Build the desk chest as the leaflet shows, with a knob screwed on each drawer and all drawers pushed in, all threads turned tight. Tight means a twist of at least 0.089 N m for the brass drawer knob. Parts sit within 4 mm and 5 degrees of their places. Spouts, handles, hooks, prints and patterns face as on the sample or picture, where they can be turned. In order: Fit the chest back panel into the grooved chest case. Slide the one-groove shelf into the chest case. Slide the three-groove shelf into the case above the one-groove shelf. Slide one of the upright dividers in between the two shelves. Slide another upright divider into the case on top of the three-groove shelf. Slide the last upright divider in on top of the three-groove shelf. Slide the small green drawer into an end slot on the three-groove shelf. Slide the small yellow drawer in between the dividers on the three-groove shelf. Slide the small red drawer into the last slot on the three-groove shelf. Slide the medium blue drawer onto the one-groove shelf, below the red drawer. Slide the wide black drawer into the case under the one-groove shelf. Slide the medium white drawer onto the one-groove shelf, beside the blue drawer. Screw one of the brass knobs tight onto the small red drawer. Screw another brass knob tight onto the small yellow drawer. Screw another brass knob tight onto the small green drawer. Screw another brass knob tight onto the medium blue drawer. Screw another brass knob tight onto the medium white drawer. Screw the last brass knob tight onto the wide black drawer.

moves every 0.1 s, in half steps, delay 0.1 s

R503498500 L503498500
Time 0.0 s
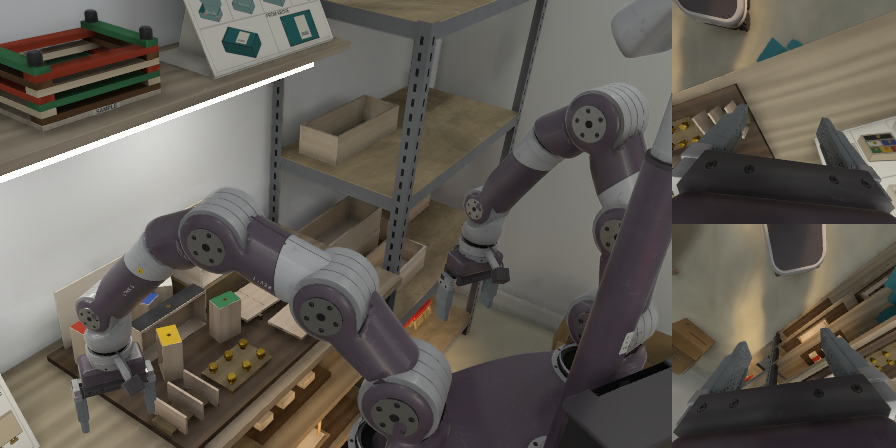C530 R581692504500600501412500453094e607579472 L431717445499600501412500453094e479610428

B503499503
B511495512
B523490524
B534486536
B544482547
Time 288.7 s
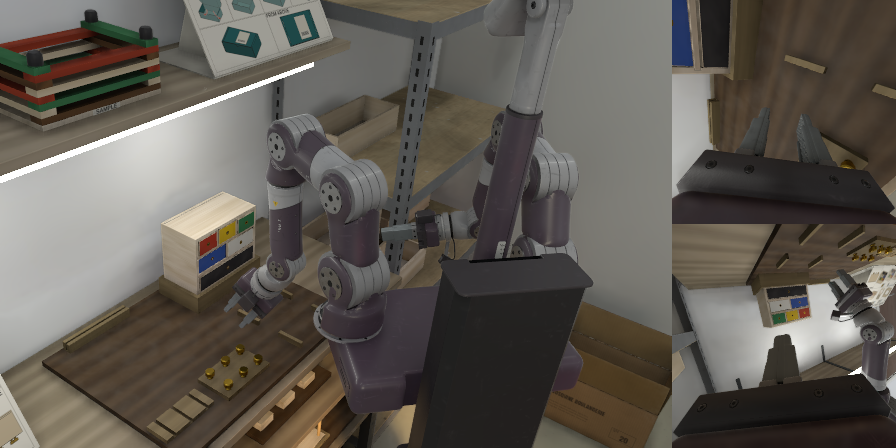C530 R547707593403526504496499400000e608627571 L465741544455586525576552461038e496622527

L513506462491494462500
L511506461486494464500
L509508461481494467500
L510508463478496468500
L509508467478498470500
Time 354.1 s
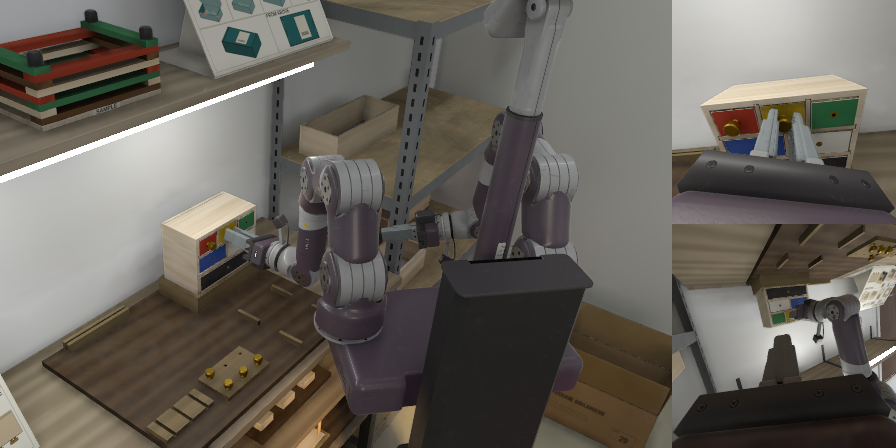C530 R548707593404526504496499400000e608627571 L456713589416499554550537578019e510646541

L499500497406500563500
L501498498404500563500
L501498498404498563500
L501498496403498565500
L501498496406500563500
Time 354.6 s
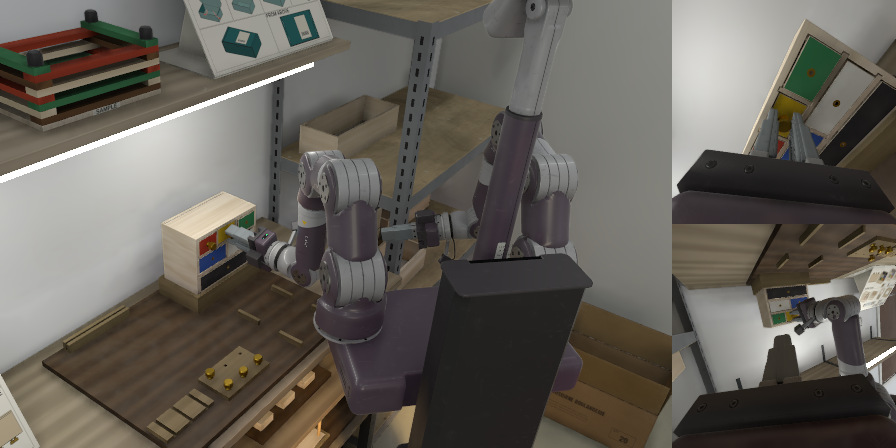C530 R547707593404526504496499400000e608627571 L456713589416500554509599515019e509645544

L501496496406500563500
L501496496406500562500
L501496498406500563500
L501496498406500563500
L503496497406500563500
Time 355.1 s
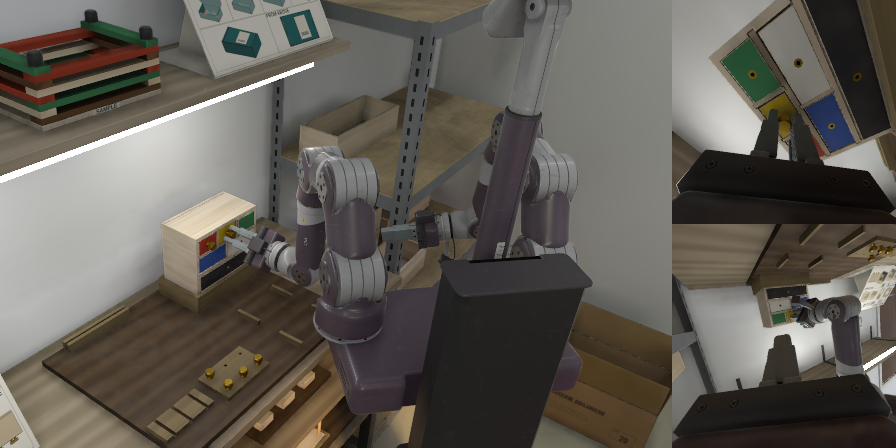C530 R547707593404526504496499400000e608627571 L456713589416500554459566437019e508645547

L503496497406500563500
L503496499405500565500
L503496499406500563500
L503496499406500563500
L503496499406500563500
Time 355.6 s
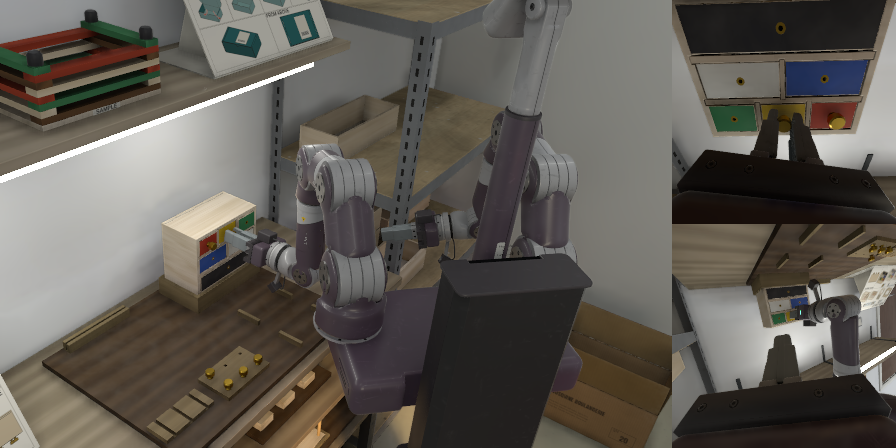C530 R547707593404526504496499400000e608627571 L456713588416500554449469420019e508645550

L503496499406502563500
L503496497404502563500
L503496497404500563500
L503498497406500563500
L503498499406500563500
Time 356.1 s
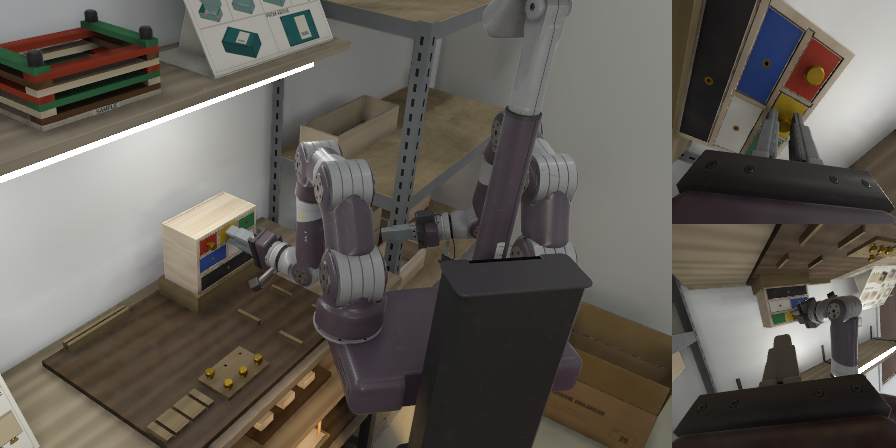C530 R547707593404526504496499400000e608627571 L456713588416500554488403481019e507644552

L501498498404500563500
L501498498404500563500
L501498496404500563500
L503500497404500563500
L503498497410500559500
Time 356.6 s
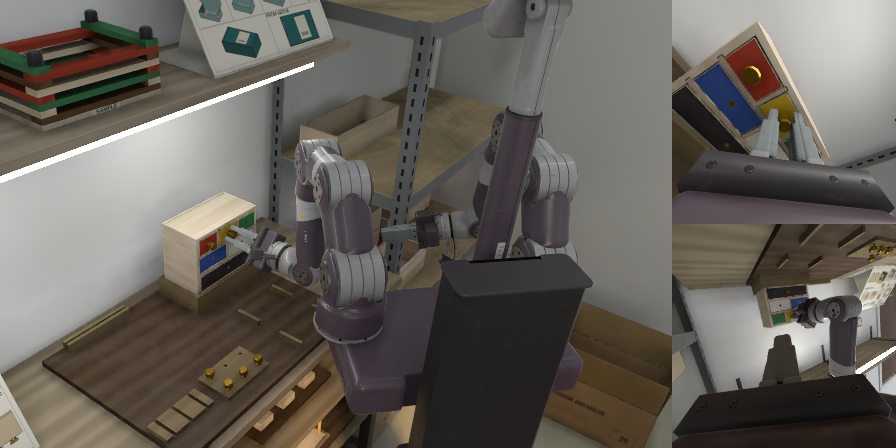C530 R547707593404526504496499400000e608627571 L456713588416499554539430560019e506644555

L501500498442500537500
hold
hold
hold
L501498498
L501498498506500496511
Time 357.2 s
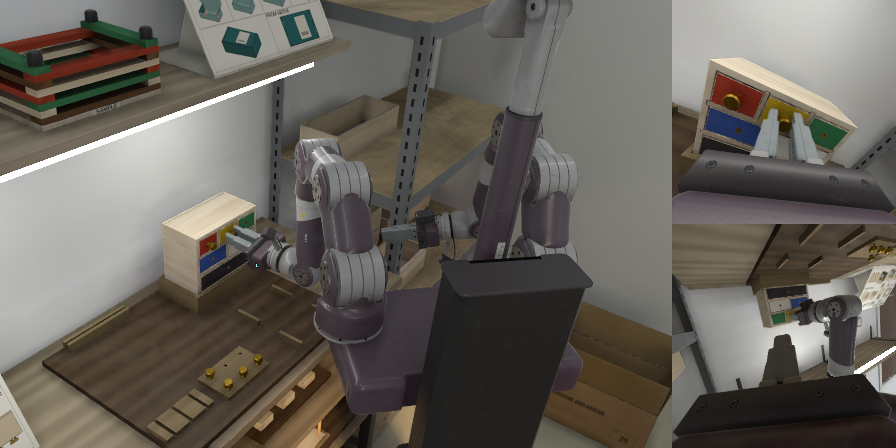C530 R547707593404526504496499400000e608627571 L456713588416499554552474581019e506644556

L501498498538500474500
L501498498573500452500
L501498498591500440500
L501498498594500437500
L501498496596500437500
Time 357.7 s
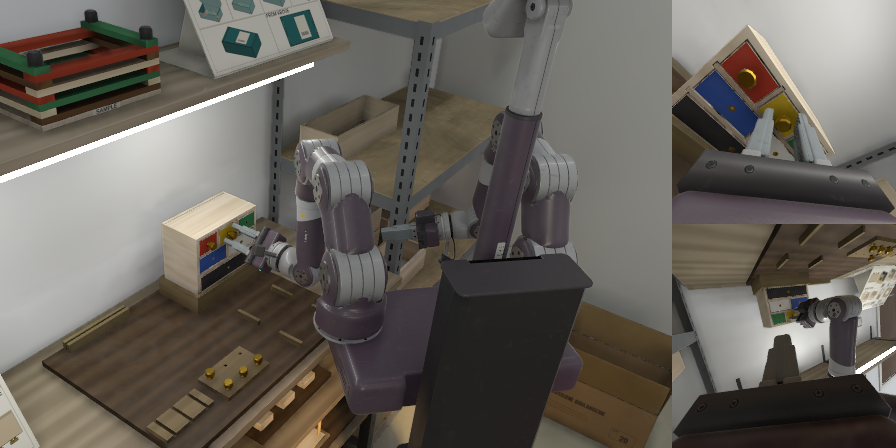C530 R547707593404526504496499400000e608627571 L456713588416499554535423553030e506644555

L501498498595500439500
L501498498595500439500
L501498498596500437500
L501498498594500437500
L501498498594500437500
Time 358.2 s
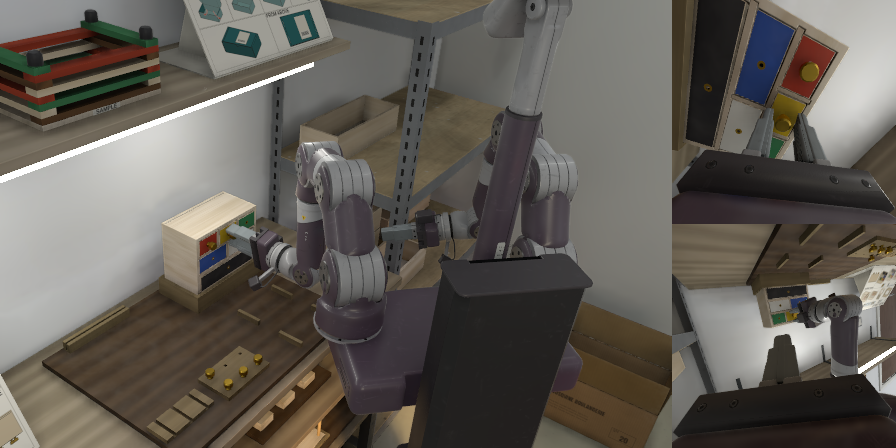C530 R547707593404526504496499400000e608627571 L456713588416499554483406472030e507645552

L501498498596500437500
L501498498596500437500
L501498498596500437500
L501498498595500439500
L501498498595500439500
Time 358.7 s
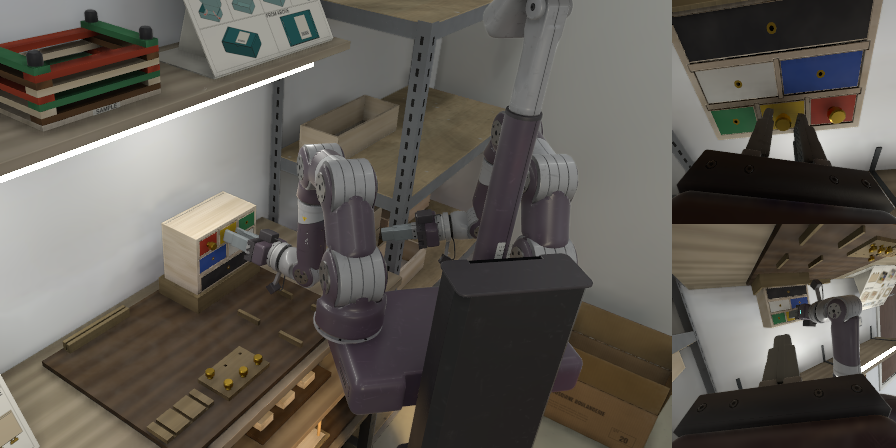C530 R547707593404526504496499400000e608627571 L456713588416499554447479417030e508644550

L501498498596502437500
L501498498596502437500
L501498498596500437500
L503498499594500438500
L503498499596500437500
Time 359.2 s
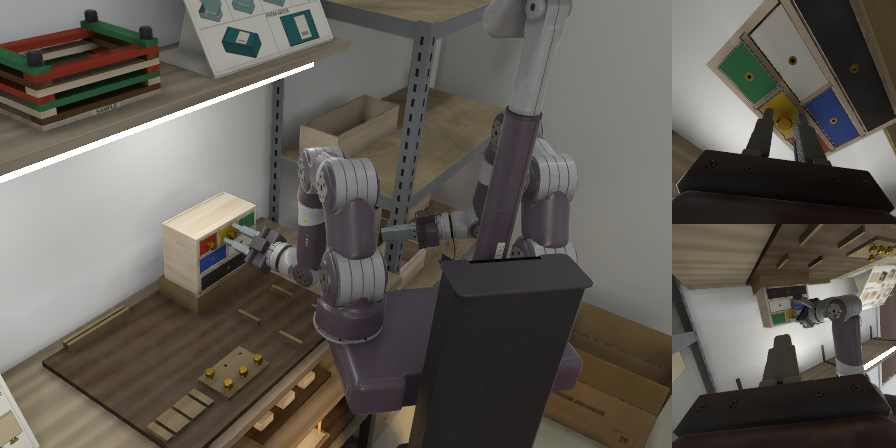C530 R547707593404526504496499400000e608627571 L456713588416499554463573443030e509645547

L501498498596500437500
L501498498595500439500
L501498498595500439500
L501500498595500439500
L499498497594502437500
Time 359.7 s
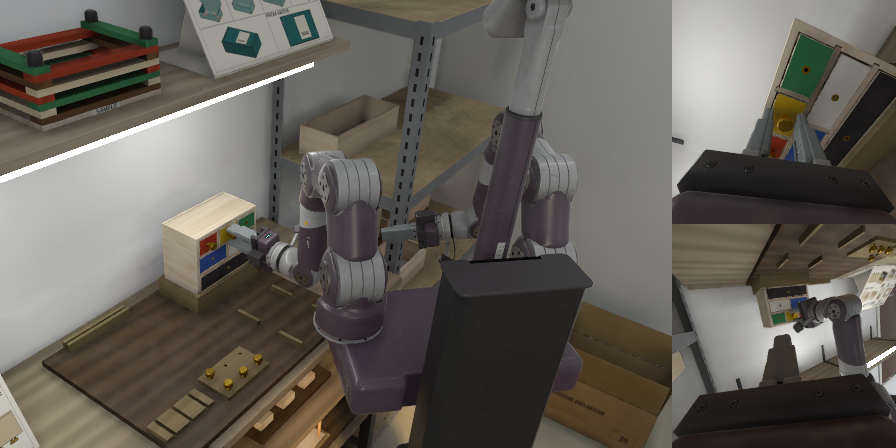C530 R547707593404526504496499400000e608627571 L456713588416499554514596523030e510646544

L501498498596502437500
L501498498596500437500
L501498498584500445487
L501498498520500487500
L501498498448500533500
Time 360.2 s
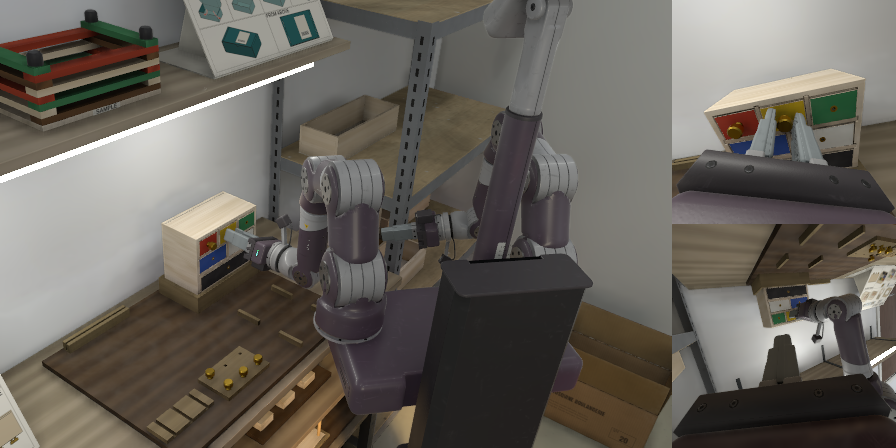C530 R547707593404526504496499400000e608627571 L456713588416499554550535579019e511646540

L501498498410500559500
L501498498404500563500
L501500498406500562500
L501498498406500563500
L501498496404500563500
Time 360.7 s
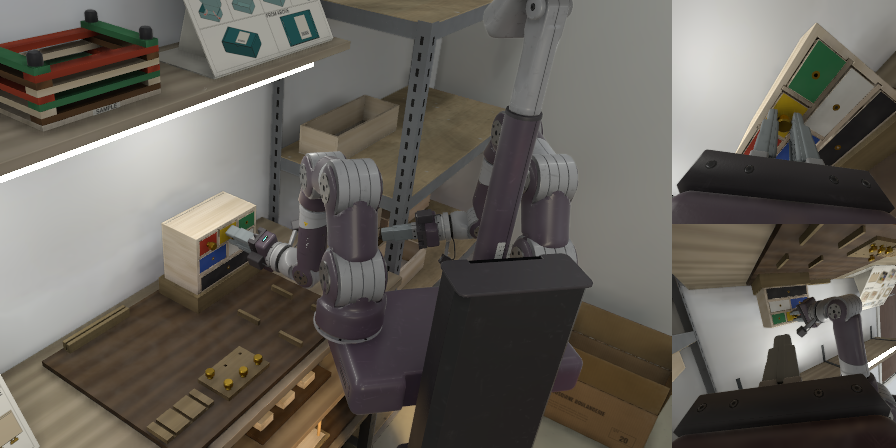C530 R547707593404526504496499400000e608627571 L456713588416499554514596523019e510646543

L501496498404500563500
L501498498404500563500
L501498498404500563500
L501498498406500562500
L501498498406500563500
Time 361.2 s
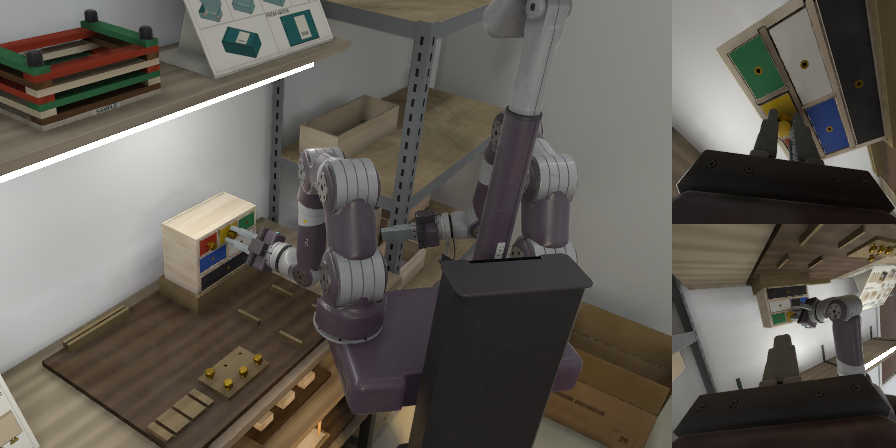C530 R547707593404526504496499400000e608627571 L456713588416500554463573443019e509645546

L501498498406500563500
L501498498403500565500
L501496498403500565500
L501496498406500563500
L501498496406498563500
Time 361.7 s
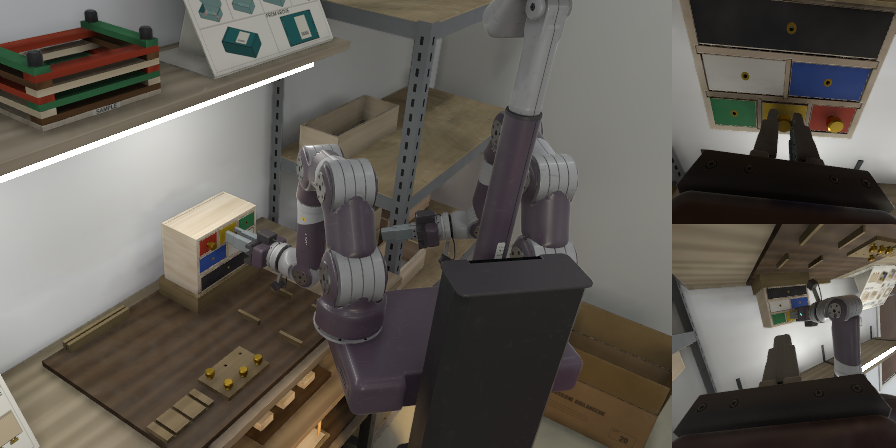C530 R547707593404526504496499400000e608627571 L456713588416500555447479418019e508645549

L501498498406498563500
L503496499406500563500
L501496498404500563500
L501498498406500563500
L501498498406500563500
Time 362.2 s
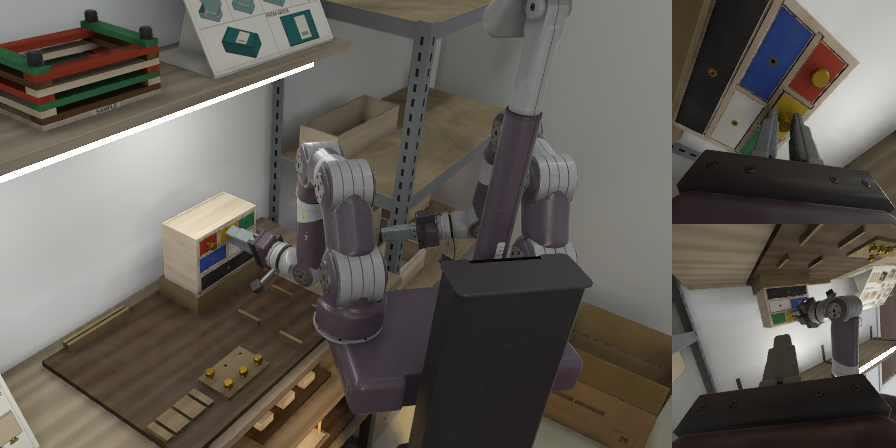C530 R547707593404526504496499400000e608627571 L456713588416500554483406472019e507644551

L501498498404500563500
L501498498404500563500
L501498496403500565500
L501498498406500563500
L501498498406500563500
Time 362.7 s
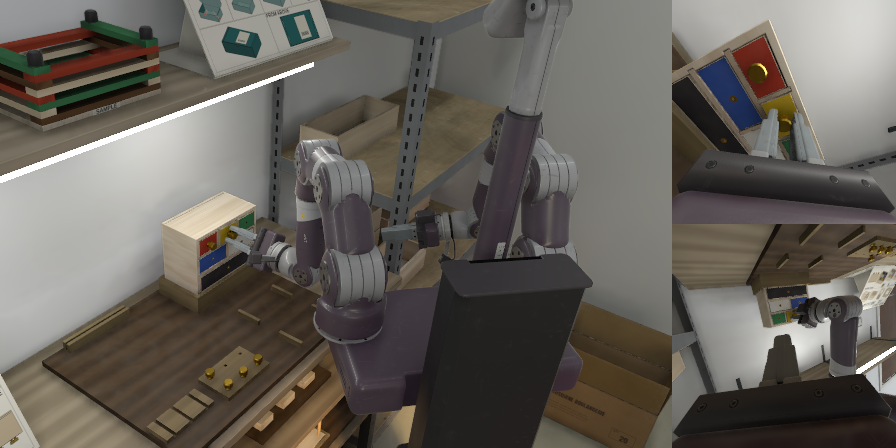C530 R547707593404526504496499400000e608627571 L456713588416499554535424554019e506644554

L501498498412500559500
L501498498442500537500
hold
L501498498497500503500
hold
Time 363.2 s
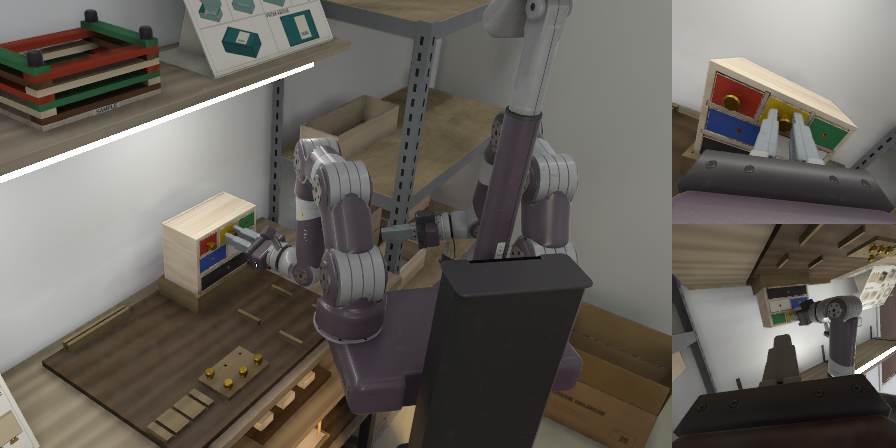C530 R547707593404526504496499400000e608627571 L456713588416499554553475581019e506644555

hold
L501498498538500474511
L501498498577500449500
L501498498595500439500
L501498496596500437500
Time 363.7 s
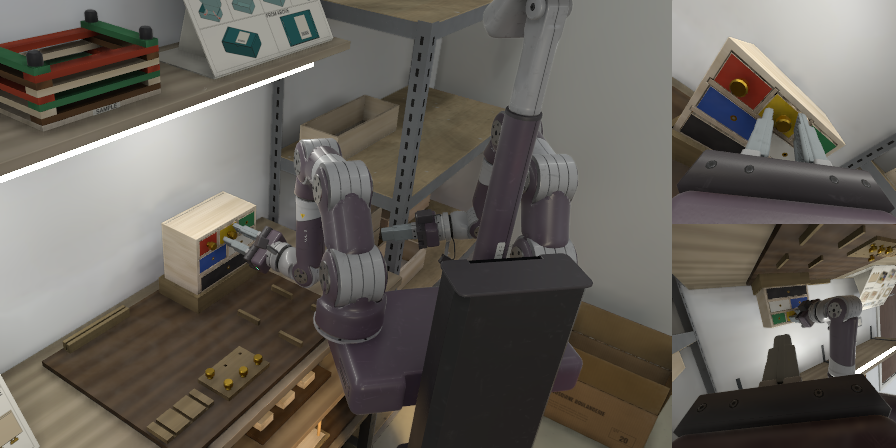C530 R547707593404526504496499400000e608627571 L456713588416499554543438566030e506644555

L503498499596500437500
L501498498597500435500
L501498498596500437500
L501498498596500437500
L501498498594500437500
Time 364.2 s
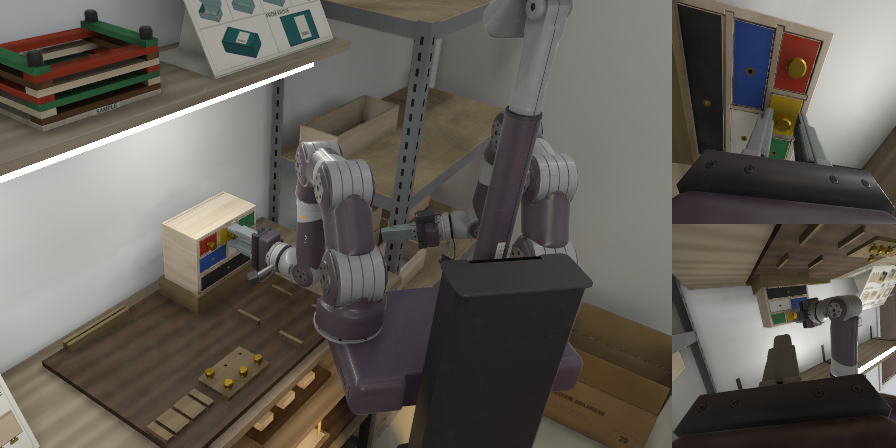C530 R547707593404526504496499400000e608627571 L456713588416499554494401488030e507644552

L501498498594500438500
L501498498595500439500
L501498498596500437500
L501498498596500437500
L501498498596500437500
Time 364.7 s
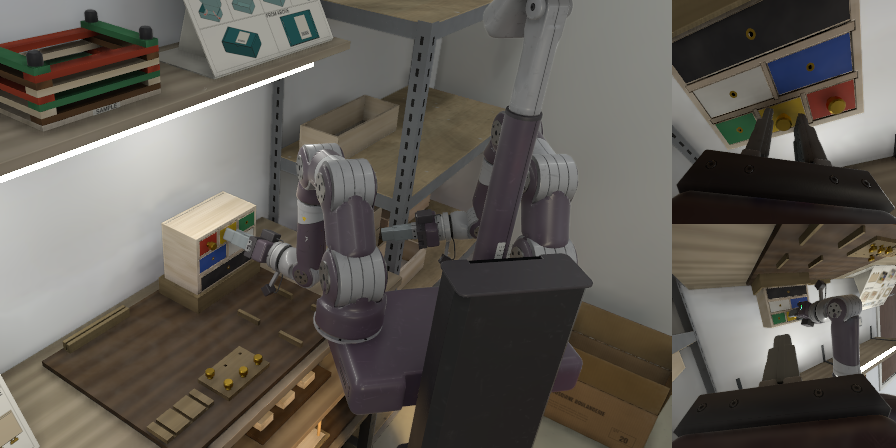C530 R547707593404526504496499400000e608627571 L456713588416499554451460423030e508645550

L501498498596500437500
L501498498596502437500
L501498498596502437500
L501498498596500437500
L503498499596500437500
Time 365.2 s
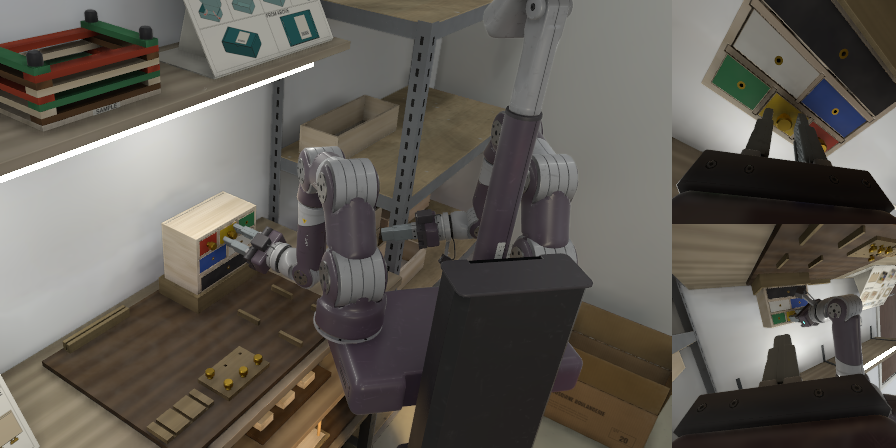C530 R547707593404526504496499400000e608627571 L456713588416499554455558432030e508645547

L503498499596500437500
L501498498596500437500
L501498498596500437500
L501498498595500439500
L501498498596500437500
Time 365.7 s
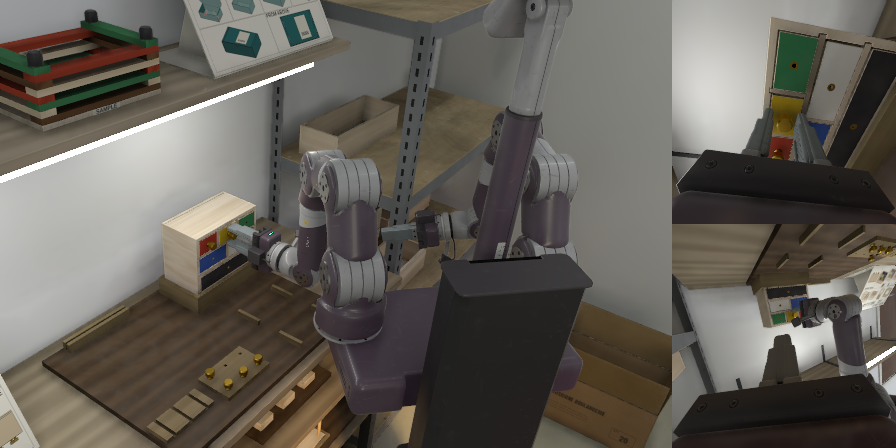C530 R547707593404526504496499400000e608627571 L456713588416499554503600507030e510645544

L501498498596500437500
L501498498596500437500
L501498498596500437500
L501498496582500447486
L501498498520500489500
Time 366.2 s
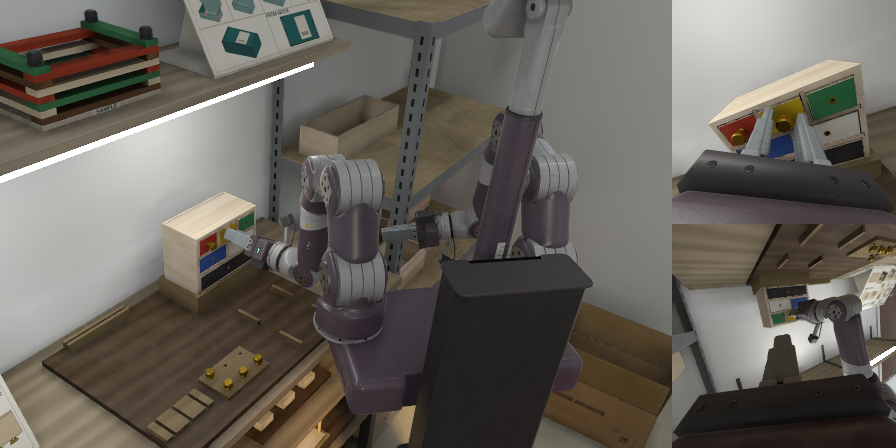C530 R547707593404526504496499400000e608627571 L456713588416499554548546575030e511646540

L501500498450500534500
L501500498412500557500
L501498498404500563500
L501498498404500563500
L501498498404500563500
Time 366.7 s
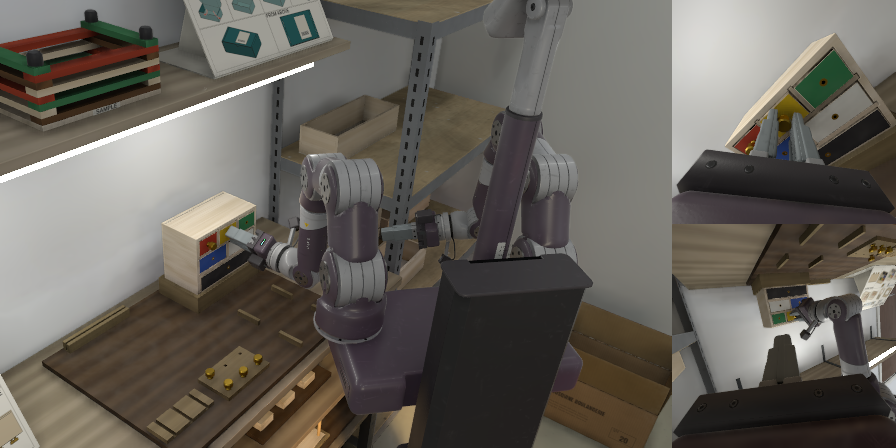C530 R547707593404526504496499400000e608627571 L456713588416499554524589539019e510646542

L501498498405500561500
L501498498404500563500
L501498498404500563500
L501498498406500563500
L501498498404500563500
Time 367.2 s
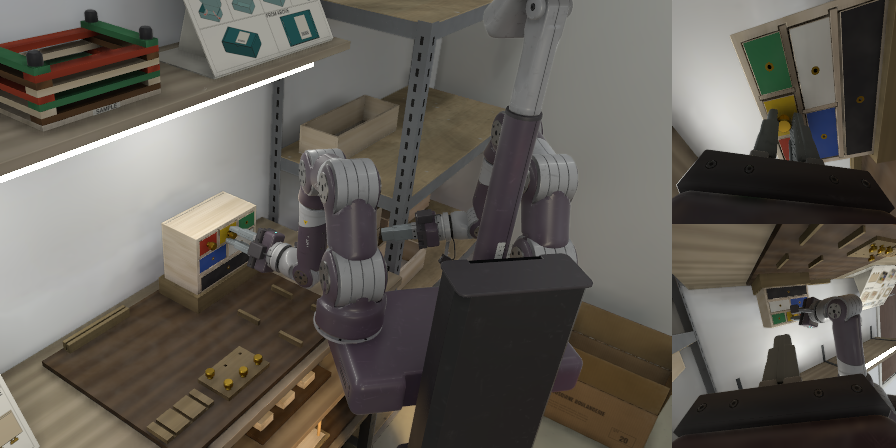C530 R547707593404526504496499400000e608627571 L456713588416499554471585456019e509645545

L501498496405500561500
L501496498404500563500
L501498498406500563500
L501496498406500563500
L501496498406500563500
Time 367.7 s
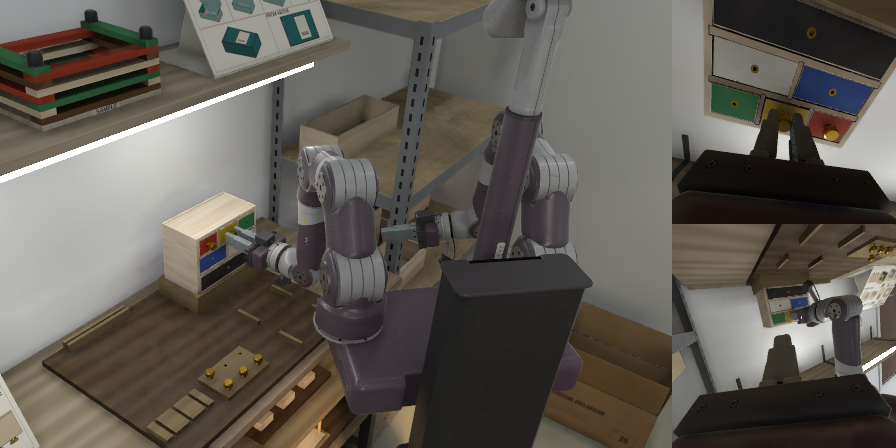C530 R547707593404526504496499400000e608627571 L456713588416499554446499416019e508645548

L501496498406500563500
L501496498406500563500
L501496498406500563500
L503496499406500563500
L503498499406498563500
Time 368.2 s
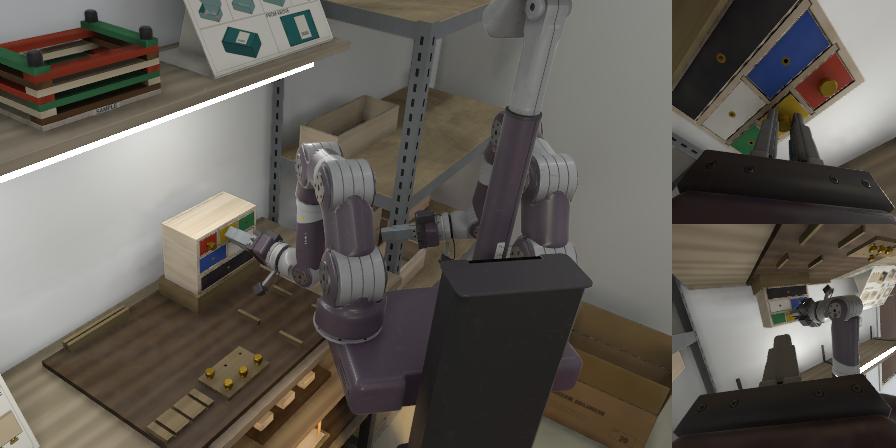C530 R547707593404526504496499400000e608627571 L456713588416500555472414457019e507644551

L501498498406500563500
L501498498406500563500
L501498498406500563500
L501498498406500563500
L501498498404500563500
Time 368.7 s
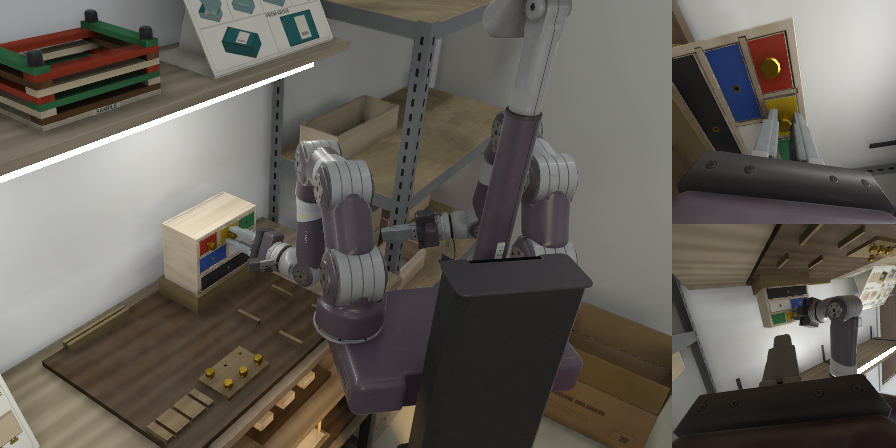C530 R547707593404526504496499400000e608627571 L456713588416499554526412539019e507644553

L501498498406500563500
L501498496412500559500
L501498498441500539500
L501498498
hold
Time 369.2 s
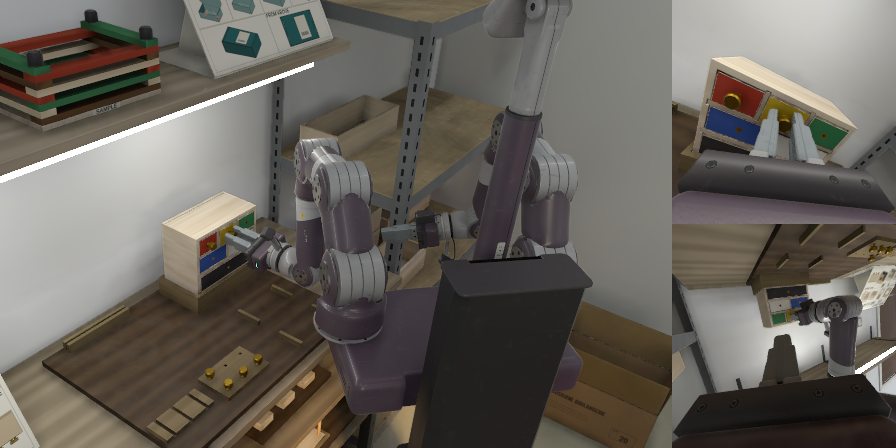C530 R547707593404526504496499400000e608627571 L456713588416499554552475581019e506644555

hold
L501498498540500475511
L501498498578500450500
L501498498595500439500
L501498498594500438500
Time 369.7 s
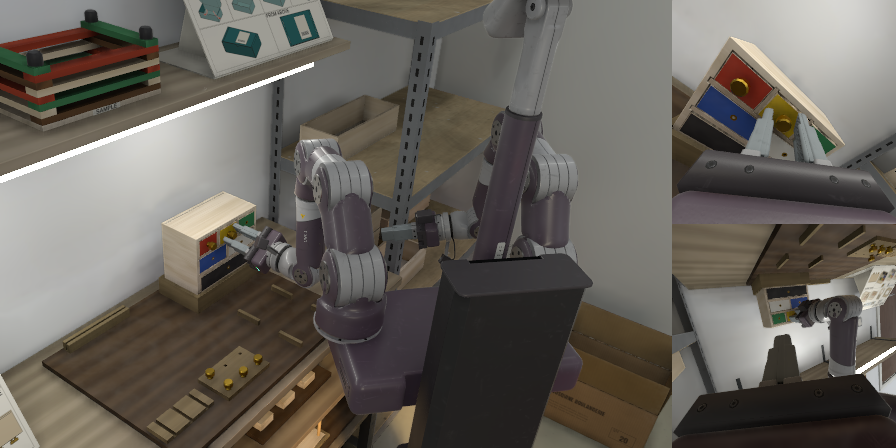C530 R547707593404526504496499400000e608627571 L456713588416499554543437565030e506644555

L503498499594500437500
L501498498596500437500
L501498498596500437500
L501498498596500437500
L501498498596500437500
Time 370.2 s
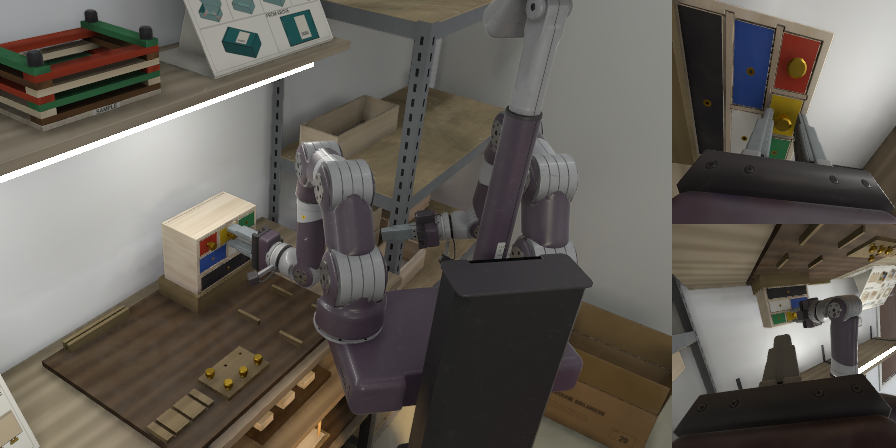C530 R547707593404526504496499400000e608627571 L456713588416499554494401489030e507644552

L501498498596500437500
L501498498594500438500
L501498498596500437500
L501498498596500437500
L501498498596502437500
